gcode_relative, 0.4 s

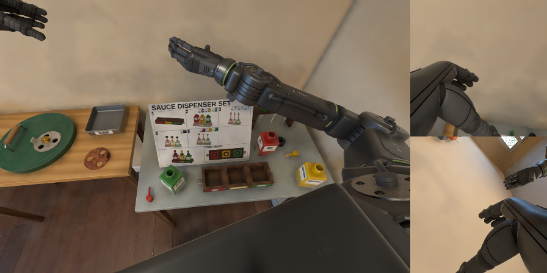R 570 -146 502, 100 -3 7, 2 99 14, 81, tips 13 -10 103, 18 89 104, 3 90 105, -11 90 102, -24 88 86. L 562 142 611, 7 -81 -59, -99 -11 2, 81, tips 13 10 103, 18 -89 104, 3 -89 105, -11 -90 102, -24 -88 86. Base. Head -20 56. Camera 122 -25 766, 52 -19 -83, -34 -94 0

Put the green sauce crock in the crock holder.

T1 G91 G1 X-86.8 Y92.2 Z-229.2 A20.4 B56.4 C-8.8 S80.6
T2 G91 G1 X-0.3 Y1.3 Z0.0
